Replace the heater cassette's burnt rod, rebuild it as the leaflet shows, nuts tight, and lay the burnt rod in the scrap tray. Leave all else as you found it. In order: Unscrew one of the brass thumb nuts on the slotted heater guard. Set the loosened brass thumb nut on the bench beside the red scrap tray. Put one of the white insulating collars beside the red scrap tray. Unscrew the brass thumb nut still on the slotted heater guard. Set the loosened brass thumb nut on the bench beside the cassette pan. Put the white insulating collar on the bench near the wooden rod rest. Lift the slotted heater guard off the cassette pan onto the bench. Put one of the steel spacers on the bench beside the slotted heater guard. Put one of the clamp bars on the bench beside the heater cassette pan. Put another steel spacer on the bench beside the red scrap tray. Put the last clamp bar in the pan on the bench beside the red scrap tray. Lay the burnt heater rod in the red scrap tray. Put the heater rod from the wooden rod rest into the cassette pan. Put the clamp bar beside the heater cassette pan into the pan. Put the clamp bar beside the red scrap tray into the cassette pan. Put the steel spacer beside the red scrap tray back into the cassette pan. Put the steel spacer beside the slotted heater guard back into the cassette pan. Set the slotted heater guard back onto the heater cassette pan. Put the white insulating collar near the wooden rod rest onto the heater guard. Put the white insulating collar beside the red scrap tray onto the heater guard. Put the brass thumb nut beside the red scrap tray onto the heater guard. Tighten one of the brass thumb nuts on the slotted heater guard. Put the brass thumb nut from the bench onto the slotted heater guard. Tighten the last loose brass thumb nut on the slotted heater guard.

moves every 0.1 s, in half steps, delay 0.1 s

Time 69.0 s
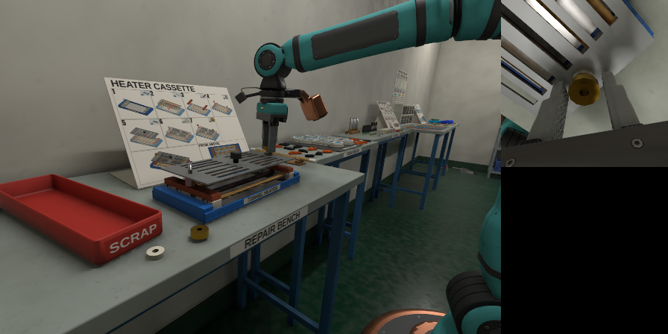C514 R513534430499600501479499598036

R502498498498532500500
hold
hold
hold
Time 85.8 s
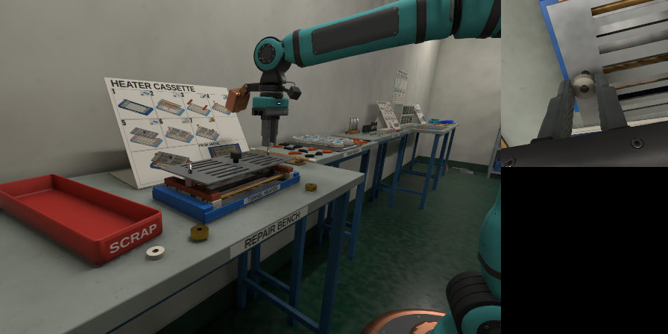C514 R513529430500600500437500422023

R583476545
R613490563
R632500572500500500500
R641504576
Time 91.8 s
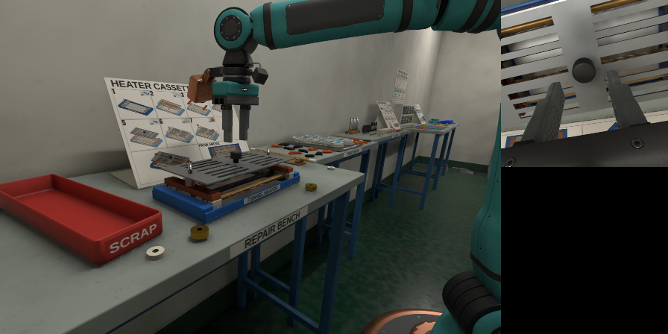C514 R491524403500600500437500422044

R505572497
R503562496
R504540499
hold
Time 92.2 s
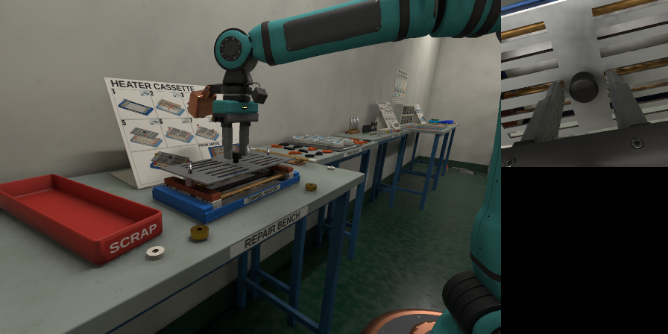C514 R491535402500600499437500422044

hold
hold
hold
R502498498500500500460
R502496498500500500460
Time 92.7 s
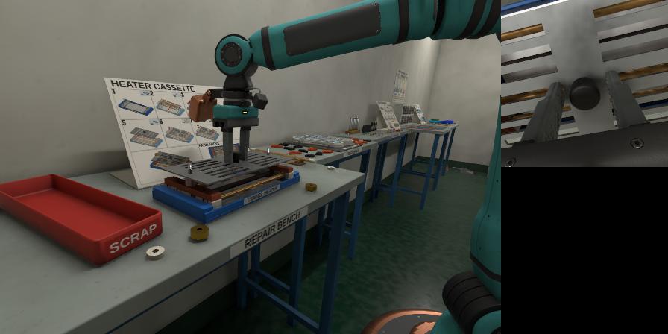C514 R492536402500600500437500422044

R502496498500500500460
hold
R502486498
R502466498
R502444500
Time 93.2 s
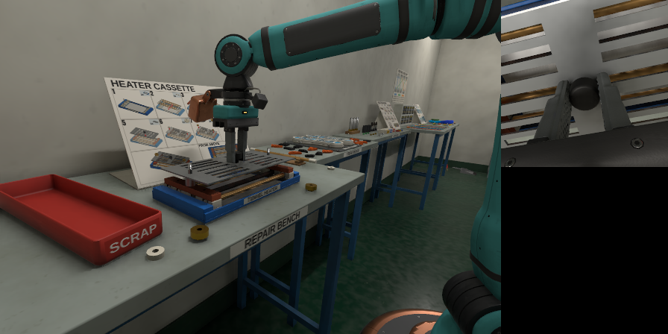C514 R492536402501600499437500422027

R502428500
R514432511500512500500
R533448530500534500500
R563470556500562500500
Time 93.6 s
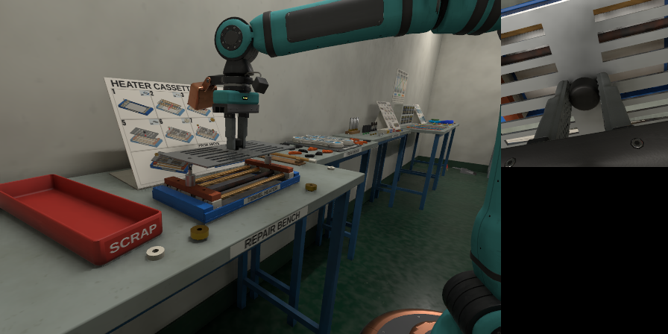C514 R492527403500600500436500423027

R589484581500584500500
R607494598502600500500
R615498608502606500500
R619500610502608498500
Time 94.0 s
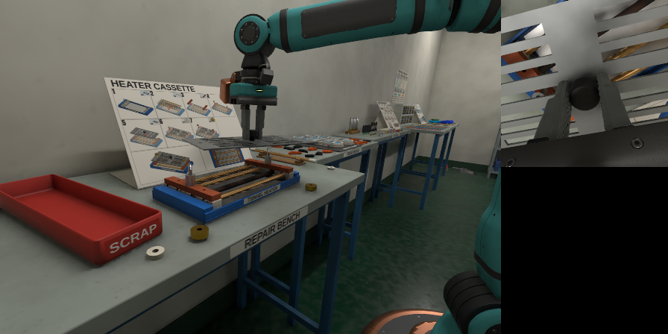C514 R503524414500600499411499455027

R621500611502608498500
R621502611502608498500
R621504611502610498500
R609512598500598498500
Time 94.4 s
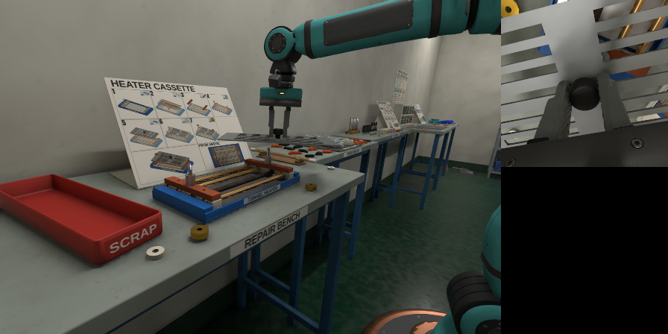C514 R521524432499600499401499515027

R589524581500578498500
R560550553500550498500
R533582530502528498500
R514606511
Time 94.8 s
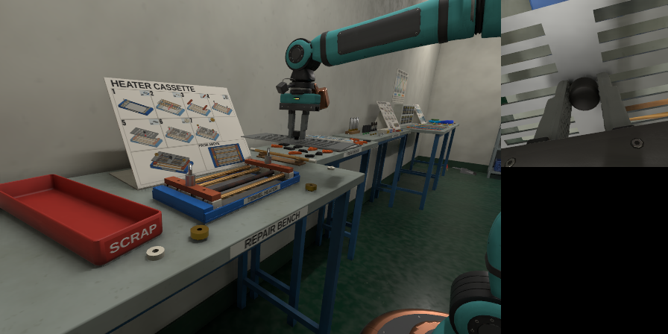C514 R536528447499600499419500559027

R506620503
R504608499
R502584498
R502552498
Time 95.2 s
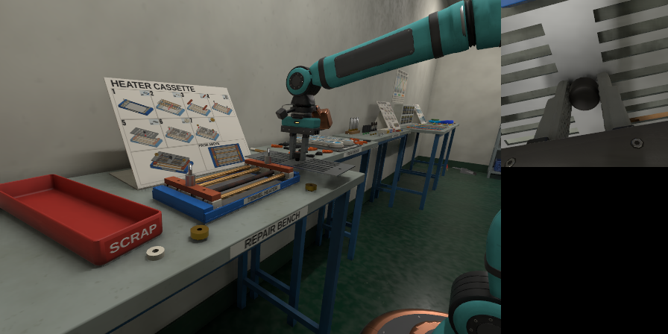C514 R538546448499600500422500563027

R502524498
hold
hold
hold
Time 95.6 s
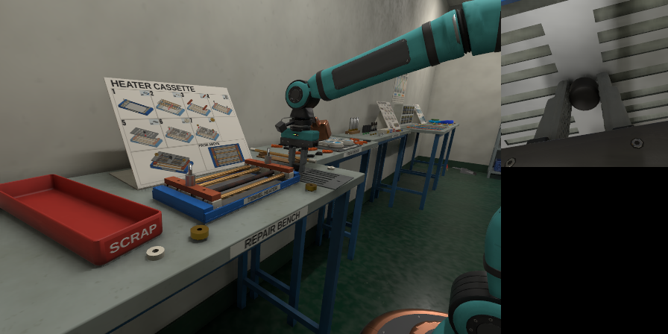C514 R538553448500600500422500563027

R502490498500500500517
R502478498
R502450498
R500424498500496500500
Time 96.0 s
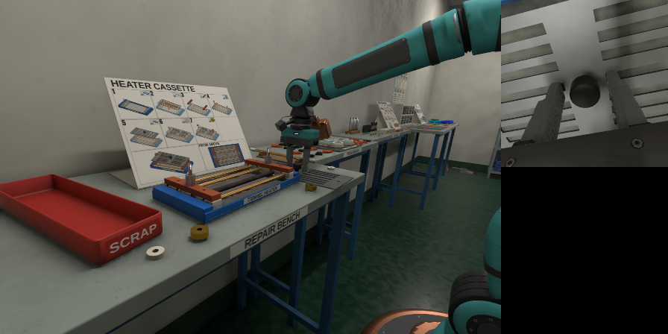C514 R538552448500600500423500563044

R498408498500484500500
R495406495500468500500
R486414487500440500500
R474422477500414500500
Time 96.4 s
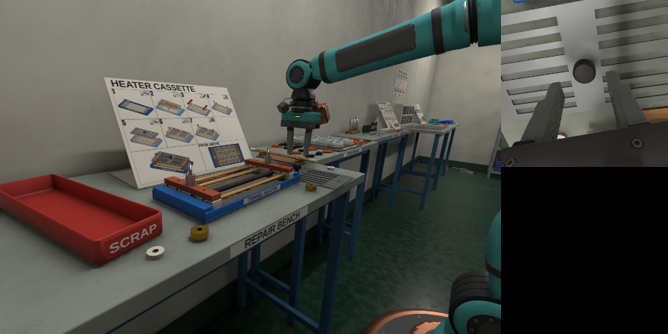C514 R537538448500600500416500555044

R457438466500396500500
R444456458500388500500
R437474452500386500500
R434484448498386502500
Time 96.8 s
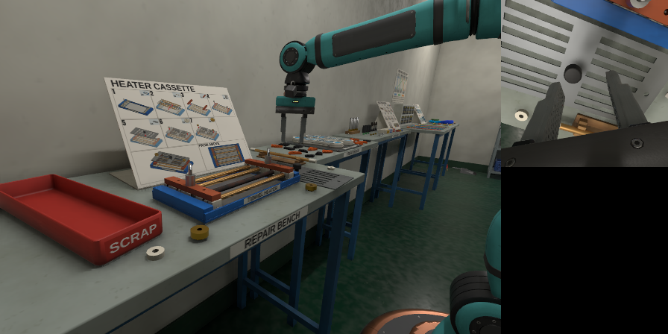C514 R530529443500600500400500501044

R432492445498386502500
R432494447498390502500
R436496450500406502500
R443496455500426502500
